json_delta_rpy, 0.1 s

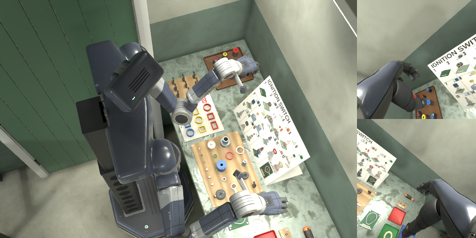R 381 -445 444, 0 0 -100, 100 0 0, 96, tips 15 -12 123, 21 106 124, 4 106 125, -13 107 122, -28 104 102. L 547 122 356, 12 20 -97, -97 -20 -16, 53, tips 15 -13 124, 24 -81 125, 6 -81 125, -10 -40 66, -22 -39 60. Base. Camera 23 -690 1838, 11 42 -90, 96 -29 -2

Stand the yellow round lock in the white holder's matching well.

{"left": {"position": {"x": 5.6, "y": 27.3, "z": -17.1}, "rotation": {"roll": -0.1, "pitch": 0.5, "yaw": 1.2}}}
